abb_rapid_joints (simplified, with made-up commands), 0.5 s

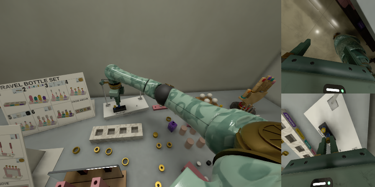R joints 77 20 -57 58 101 -122 19, 625 -205 105, 0 0 -100, 79 -61 1, 13. L joints -44 71 30 136 95 -98 65, 271 399 48, 0 -1 -100, 0 -100 1, 110. Torso joints 300. Base. Head -35 38. Camera 152 -49 548, 65 -45 -62, -57 -82 0
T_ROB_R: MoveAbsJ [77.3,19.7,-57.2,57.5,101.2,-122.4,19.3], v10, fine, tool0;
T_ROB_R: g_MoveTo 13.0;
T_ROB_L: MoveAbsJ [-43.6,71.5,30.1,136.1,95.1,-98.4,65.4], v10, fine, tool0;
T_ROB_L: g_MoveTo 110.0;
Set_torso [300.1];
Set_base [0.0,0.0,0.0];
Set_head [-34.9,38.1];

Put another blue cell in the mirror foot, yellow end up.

T_ROB_R: MoveAbsJ [76.9,19.7,-57.1,57.6,100.7,-121.8,18.9], v10, fine, tool0;
T_ROB_R: g_MoveTo 0.0;
